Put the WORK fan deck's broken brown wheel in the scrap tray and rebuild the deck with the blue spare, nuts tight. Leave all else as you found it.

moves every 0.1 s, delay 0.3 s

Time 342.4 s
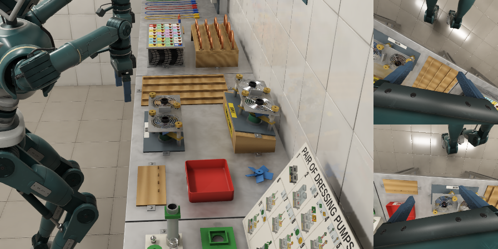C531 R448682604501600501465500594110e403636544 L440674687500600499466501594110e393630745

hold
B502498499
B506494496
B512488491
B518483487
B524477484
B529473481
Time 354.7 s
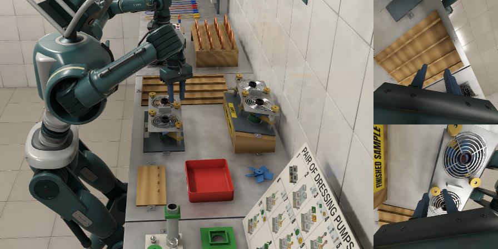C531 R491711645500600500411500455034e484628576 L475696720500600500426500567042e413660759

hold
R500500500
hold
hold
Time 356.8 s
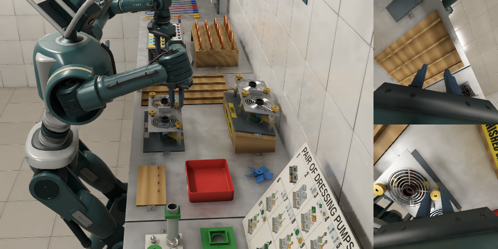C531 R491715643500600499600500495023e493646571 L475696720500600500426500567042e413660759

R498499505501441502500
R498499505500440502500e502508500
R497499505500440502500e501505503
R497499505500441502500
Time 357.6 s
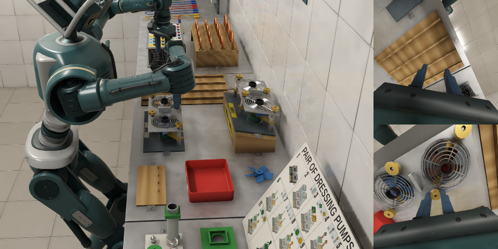C531 R492715644501600500495500600023e495654570 L475696720500600500426500567042e413660759

R497499504499444502500
R497499504500465501500
hold
hold
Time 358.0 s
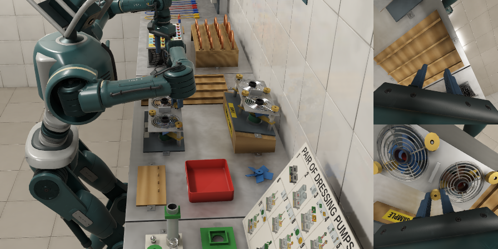C531 R491715644500600500419500558023e495657570 L475696720500600500426500567042e413660759

hold
R498499503501503500510
R498499503501511500509
R499499502500530500500e499493502
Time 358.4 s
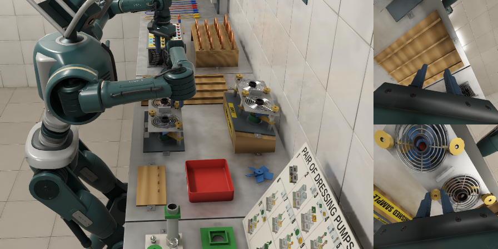C531 R491715644500600500409500541023e495658570 L475696720500600500426500567042e413660759

R500500500500549500500
R499500499501557500500
R499500499501558499500
R499500500501558499500
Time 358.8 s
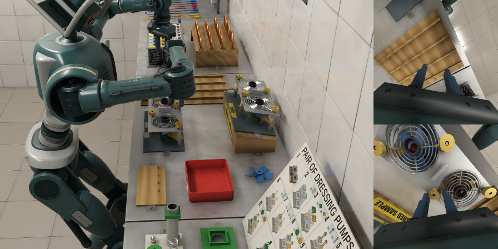C531 R491715645500600500426500568032e495655571 L475696720500600500426500567042e413659759

R500500500501558500500e498490500
R500500500501558500500
R500500499500559499500
R500500499500559499500
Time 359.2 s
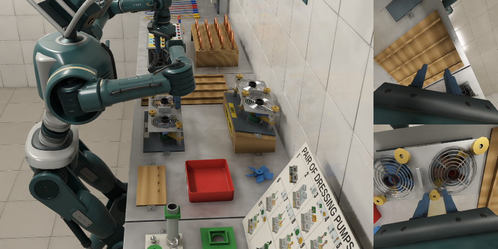C531 R491715644500600500505500600032e494653570 L475696720500600500426500567042e413660759

R501500499501558499500
R501500500501558499500
R500500500501558499500
R500500499500558499500e497489502
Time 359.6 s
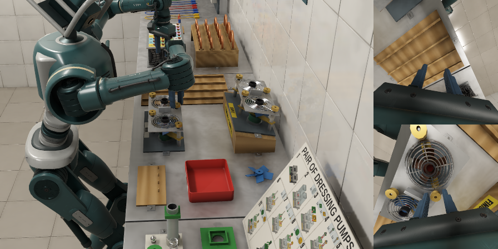C531 R491715644500600500580500559032e494649570 L475696720500600500426500567042e413660759

R500500499500558499500
R500500499501558499500
R501500499501559499500e496488501
R501500499501559500500
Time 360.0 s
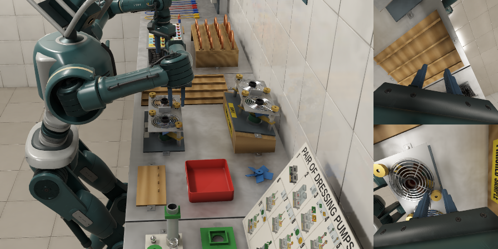C531 R491715644500600500597500476032e493645571 L475696720500600500426500567042e413659759

R500500500501558499500
R500500500500558499500
R500500499500558499500e494486505
R500500499501559499500
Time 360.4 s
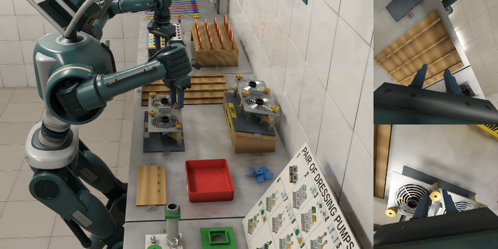C531 R491715644500600501542501409032e491640572 L475696720500600500426500567042e413659759

R500500499501559499500
R501500499500558500500e492484506
R501500500500554500468
R500499500500535499500 L500500500
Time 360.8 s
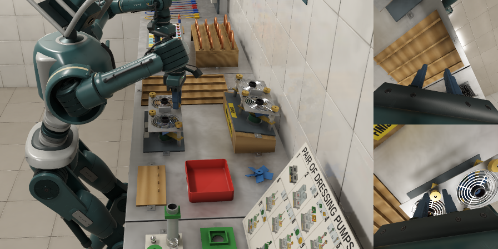C531 R491715644500600501457501410032e488635573 L475696720500600500426500567042e413659759

R500500499500514499500
R500500500500499500500
R500500500500487500500
R500499500500467501500
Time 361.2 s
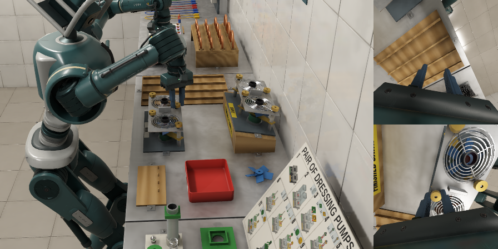C531 R491715644500600500411500454024e486630575 L475696720500600500426500567042e413659759

R500499500500450501500
R499499500499442501500
R499499500499441501500
R499499500499441502500
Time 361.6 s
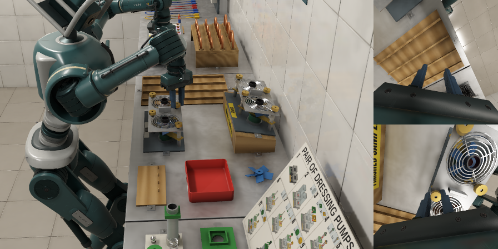C531 R491715644500600501440501420024e488633574 L475696720500600500426500567042e413659759

R499499499499441502500
R499499499499441501500
R499499499499441501500
R499499498499441501500
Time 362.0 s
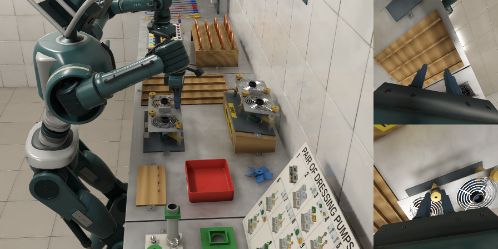C531 R492715644500600501514501401024e491640572 L475696720500600500426500567042e413659759

R499499498499440501500e502507498
R499499498499441501500
R499499498498441501500
R500499498498440501500
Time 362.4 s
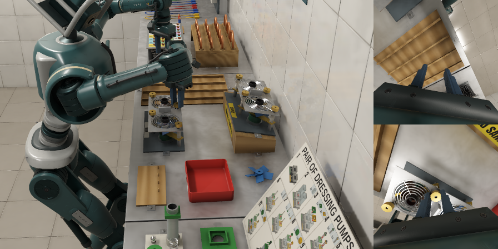C531 R491715644500600501586501449024e492645570 L475696720500600500426500567042e413659759

R500499498499441501500
R501499498499441501500
R501499498499441500500
R502499498499441500500
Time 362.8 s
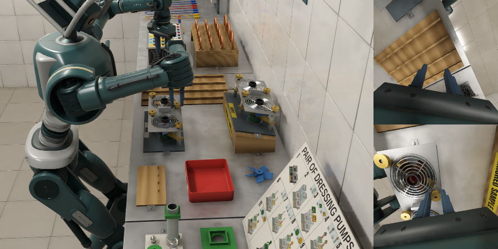C531 R491715644500600501593500536024e494650570 L475696720500600500426500567042e413660759

R502499499499441500500
R502499499499441500500e501504500
R502498500499441500500
R502498500498441500500
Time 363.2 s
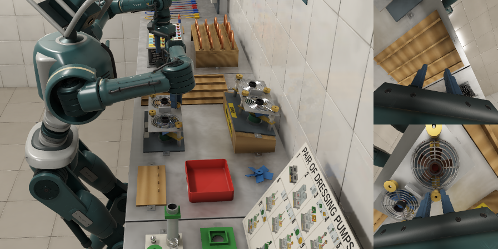C531 R491715644500600501531499595024e495654569 L475696720500600500426500567042e413660759

R502498501499441500500
R502498501499441500500
R502498502500445500500
R501498502500465500500
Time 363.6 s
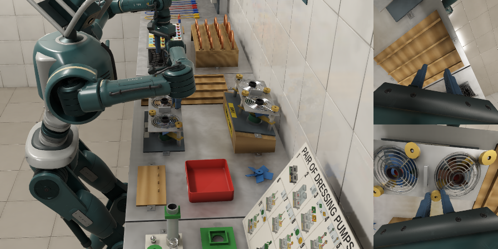C531 R491715643499600500436499577024e495656569 L475696720500600500426500567042e413659759

hold
hold
R501498502501500499500
hold
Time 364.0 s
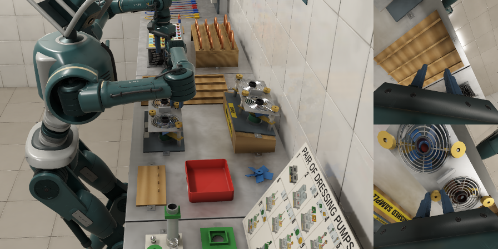C531 R491715643499600500406499534024e495658569 L475696720500600500426500567042e413659759

R501498502501501499510
R501499502501505499508
R500500501500512500500
R500500500500530500500e499494500
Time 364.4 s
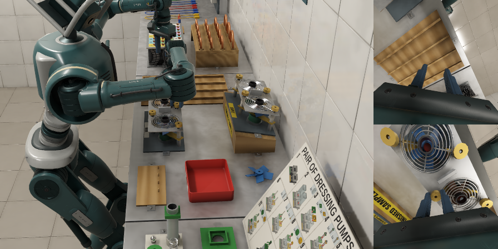C531 R491715643499600500406499533025e495658569 L475696720500600500426500567042e413659759

R500500500501549499500
R500500500501557499500
R500500500501559499500
R500500500500559499500e499493500
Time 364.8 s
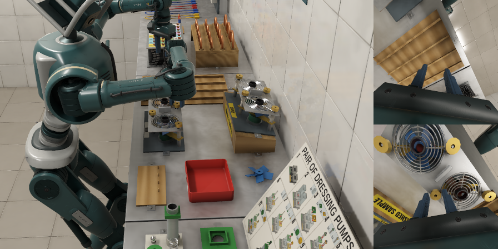C531 R491714644500600500429500571032e495656569 L475696720500600500426500567042e413660759

R500500500500559500500
R500500500501559500500e498491500
R500500500501559499500
R500499499500559499500
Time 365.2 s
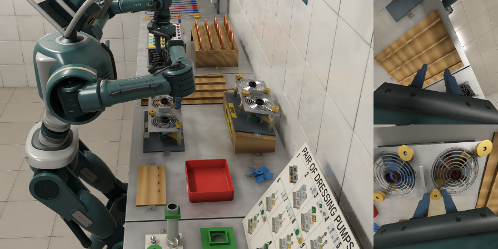C531 R491714644500600500511500599032e495654570 L475696720500600500426500567042e413659759

R500500500500559499500
R500500500501559499500
R500500500501559499500e497488501
R500500499501559499500
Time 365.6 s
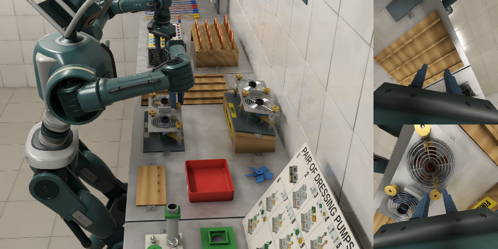C531 R491714644500600500578500563032e494650570 L475696720500600500426500567042e413660759

R500500500501559499500
R500501500501559500500
R500500500500559500500
R500500500500559499500e495486505
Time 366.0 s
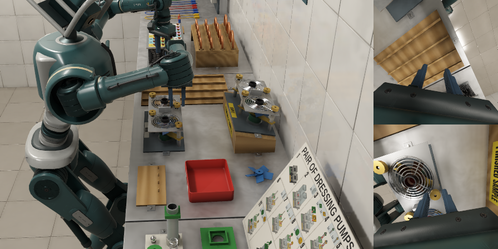C531 R491714644500600501598500479032e493645570 L475696720500600500426500567042e413659759

R500500500500559499500
R500500499501559499500
R501500499501560499500
R500499500500560499500
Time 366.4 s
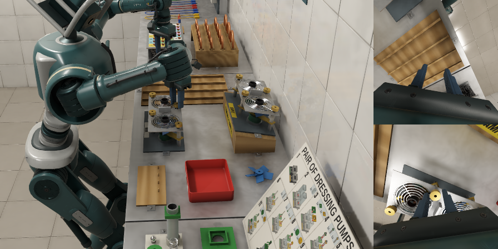C531 R491714644500600500545500411032e491640572 L475696720500600500426500567042e413659759

R500500500500559499500
R500500500500559499500e492484506
R500500499501555500468
R500500500501536500500
